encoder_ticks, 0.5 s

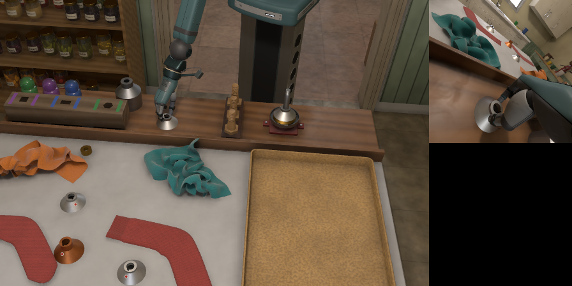R joints 3 54 97 -8 1, 675 -12 35, 0 1 -100, 100 -6 0, 16, tips 15 25 124, 15 69 125, 6 43 67. Torso joints 701. Base. Camera 1675 824 1163, -60 -38 -70, -54 84 0
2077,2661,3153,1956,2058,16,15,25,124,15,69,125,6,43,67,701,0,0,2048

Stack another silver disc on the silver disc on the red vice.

2095,2663,3212,1840,2417,1,15,30,123,15,65,124,6,43,67,701,0,0,2048
